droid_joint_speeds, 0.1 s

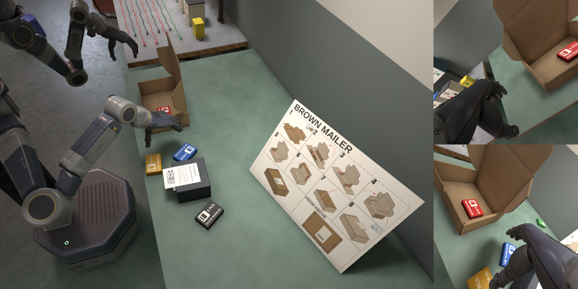R joints 63 66 -79 107 63 -71 10, 490 -205 101, 0 0 -100, 88 47 0, 96, tips 15 -12 123, 21 106 124, 4 106 125, -12 107 122, -28 104 102. L joints 41 31 -26 127 24 -115 4, 418 264 142, 0 0 -100, -100 0 0, 73, tips 15 -3 124, 21 -91 125, 4 -91 125, -13 -91 121, -27 -92 108. Torso joints 500. Base. Camera 483 -892 838, 19 61 -77, 95 -30 0

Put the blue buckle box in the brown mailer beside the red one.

[-0.33, -0.02, 0.17, -1.17, 0.63, 0.28, -1.39, 0.00, 0.000, 0.000, 0.000, 0.000, 0.000, 0.000, 0.000, 0.000, 0.000, 0.000, 0.000, 0.000, 0.000, 0.000, 0.000, 0.00, 0.00, 0.00, 0.01, 0.00, -0.01, 0.00, 0.24, 0.000, 0.000, 0.000, 0.000, 0.000, 0.000, 0.000, 0.000, 0.000, 0.000, 0.000, 0.000, 0.000, 0.000, 0.000, 0.000, 0.000, 0.000, 0.00]
